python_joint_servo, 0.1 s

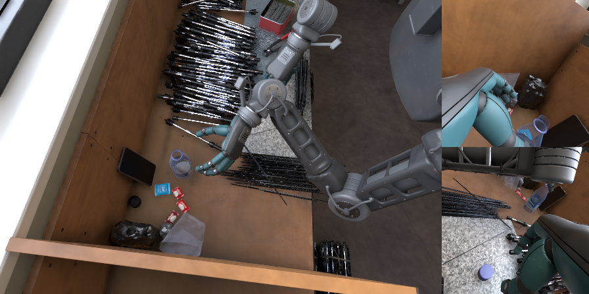R joints 73 44 -93 138 -137 64 -128, 343 -11 122, -1 0 -100, 66 75 0, 30, tips 15 16 125, 15 78 126, 6 44 74, -10 40 66. L joints 13 12 -32 116 -50 -102 133, 543 237 166, 85 15 -51, 17 -99 0, 82, tips 15 2 124, 21 -95 126, 4 -96 126, -12 -96 121. Torso joints 286. Base. Camera 468 478 775, 4 -39 -92, -99 -11 0
right.servo_j([1.266, 0.768, -1.616, 2.400, -2.395, 1.123, -2.227])
right.gripper.move(0.030)
right.move_thumb(0.015, 0.016, 0.125)
right.move_index(0.015, 0.078, 0.126)
right.move_middle(0.006, 0.044, 0.074)
right.move_ring(-0.010, 0.040, 0.066)
left.servo_j([0.222, 0.206, -0.551, 2.033, -0.871, -1.784, 2.315])
left.gripper.move(0.082)
left.move_thumb(0.015, 0.002, 0.124)
left.move_index(0.021, -0.095, 0.126)
left.move_middle(0.004, -0.096, 0.126)
left.move_ring(-0.012, -0.096, 0.121)
torso.move(0.286)
base.move(0.000, 0.000, 0.000)

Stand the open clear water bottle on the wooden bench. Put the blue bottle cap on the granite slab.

right.servo_j([1.291, 0.788, -1.594, 2.417, -2.346, 1.131, -2.242])
right.move_thumb(0.015, 0.015, 0.125)
right.move_index(0.015, 0.077, 0.126)
right.move_middle(0.007, 0.044, 0.074)
right.move_ring(-0.010, 0.041, 0.066)
left.servo_j([0.235, 0.198, -0.550, 2.065, -0.882, -1.813, 2.277])
left.gripper.move(0.083)
left.move_thumb(0.015, 0.002, 0.125)
left.move_ring(-0.012, -0.097, 0.121)
